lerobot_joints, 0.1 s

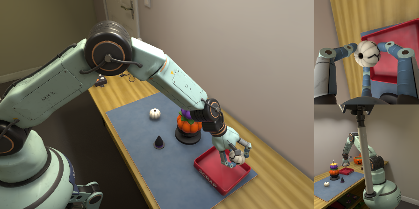R joints 22 44 86 -50 14 -110, 614 -323 118, 42 -42 -80, -57 57 -59, 49, tips 0 -30 146, 28 17 146, -29 17 146. Torso joints 261. Base. Camera 147 -530 746, 38 65 -66, 86 -51 -1
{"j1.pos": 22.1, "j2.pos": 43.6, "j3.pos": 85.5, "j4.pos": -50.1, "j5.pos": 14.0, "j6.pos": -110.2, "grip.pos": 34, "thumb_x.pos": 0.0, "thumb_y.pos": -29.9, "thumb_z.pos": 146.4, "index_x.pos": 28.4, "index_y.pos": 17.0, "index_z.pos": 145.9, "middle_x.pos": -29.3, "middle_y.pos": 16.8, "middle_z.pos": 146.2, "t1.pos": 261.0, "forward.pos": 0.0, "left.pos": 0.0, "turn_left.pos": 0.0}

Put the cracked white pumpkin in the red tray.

{"j1.pos": 21.7, "j2.pos": 47.5, "j3.pos": 84.7, "j4.pos": -61.6, "j5.pos": 12.8, "j6.pos": -97.7, "grip.pos": 24, "thumb_x.pos": 0.0, "thumb_y.pos": -16.2, "thumb_z.pos": 141.7, "index_x.pos": 13.3, "index_y.pos": 7.2, "index_z.pos": 140.5, "middle_x.pos": -12.1, "middle_y.pos": 6.0, "middle_z.pos": 139.3, "t1.pos": 261.1, "forward.pos": 0.0, "left.pos": 0.0, "turn_left.pos": 0.0}
